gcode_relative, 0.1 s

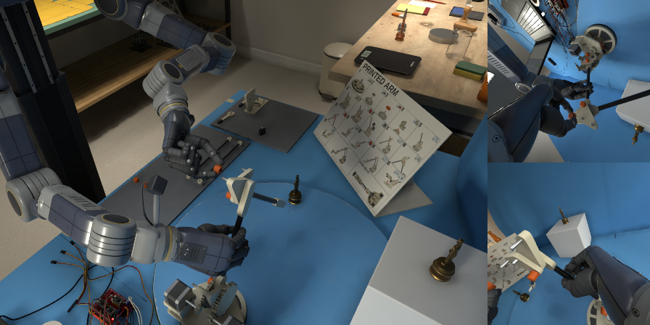R 660 -169 237, 6 85 -52, 100 -8 -2, 1, tips 15 38 124, 21 52 125, 4 54 125, -12 56 121, -27 52 109. L 584 -119 333, 99 -10 -6, 12 85 52, 4, tips 15 -33 124, 16 -58 125, 6 -45 63, -10 -42 56, -22 -42 51. Base. Camera 901 -576 816, -37 67 -65, 88 48 -1

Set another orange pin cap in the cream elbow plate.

T1 G91 G1 X0.0 Y0.0 Z0.0 A0.0 B0.0 C0.0 S0.0
T2 G91 G1 X5.8 Y-1.7 Z2.0 A-0.1 B-0.6 C-0.2 S0.0
